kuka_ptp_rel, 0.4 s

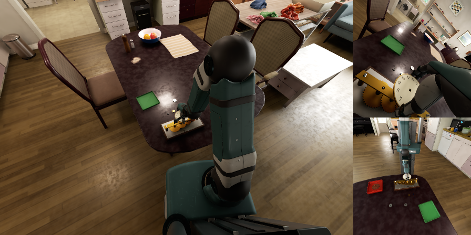R joints -11 29 138 -26 -1, 480 99 145, 3 0 -100, 98 20 3, 82, tips 15 0 125, 24 97 126, 6 97 125. Torso joints 675. Base. Camera 9 168 863, 54 -4 -84, -8 -100 0

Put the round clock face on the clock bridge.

PTP_REL {A1 0.06, A2 1.66, A3 -0.40, A4 -1.73, A5 -0.53}
GRIP(66.8)
